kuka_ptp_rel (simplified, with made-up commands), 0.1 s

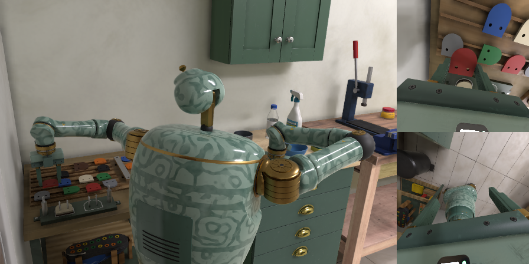R joints 114 37 -102 118 -113 98 -130, 433 -129 936, 0 0 -100, 0 -100 0, 110. L joints 88 52 90 115 -41 -128 -65, -12 600 944, -1 1 -100, 83 -56 -1, 55. Torso joints 251. Base. Camera -772 -454 1564, 83 46 -33, 49 -87 2

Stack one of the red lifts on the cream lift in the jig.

L: PTP_REL {A1 -1.01, A2 0.72, A3 0.54, A4 3.81, A5 0.04, A6 -1.20, A7 -3.95}
L: GRIP(50.3)
